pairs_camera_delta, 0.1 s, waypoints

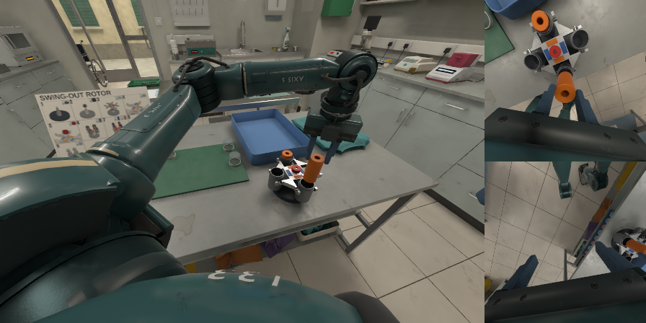R 351 63 169, 0 76 65, -82 -38 43, 110. L 206 -13 439, 0 76 65, 93 25 -28, 38. Base. Head 35 41. Camera 491, 0 -76 -66

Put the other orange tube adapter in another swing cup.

R: position x=+0 y=+0 z=+0 | L: position x=+1 y=+27 z=+26 grip=-38 | base forward=+0 left=+0 turn_left=+0.0 | head pan=-0.8 tilt=-0.3
